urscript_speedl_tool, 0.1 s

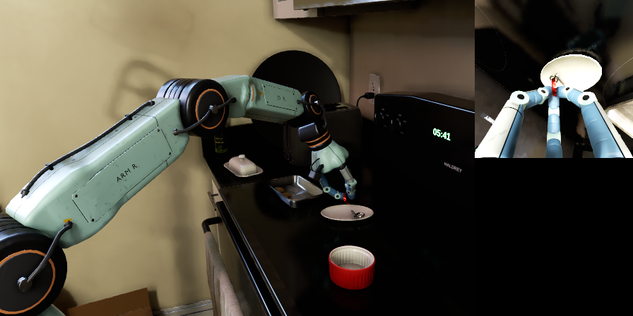R 249 449 960, 44 90 -3, -38 21 90, 1, tips 0 -9 147, 8 6 147, -6 3 145. Camera 1435, -3 33 95, 100 8 0

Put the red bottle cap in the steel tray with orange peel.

speedl(in_tool([-0.020, -0.011, -0.047, 0.00, 0.00, 0.00]), a=5)
rq_move(255)
set_thumb([0.000, 0.000, 0.000])
set_index([0.000, 0.000, 0.000])
set_middle([0.000, 0.000, 0.000])
